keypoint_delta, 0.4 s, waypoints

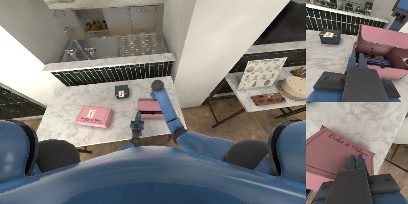R 29 700 446, 1 97 26, 77 -17 61, 11. L -112 745 317, 2 18 98, 100 1 -2, 12. Base. Head 0 60. Camera 866, 0 87 50, 100 0 0

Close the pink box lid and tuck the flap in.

R500500500496501497503500503 L535420487498569476498570475 B500500500 E499500
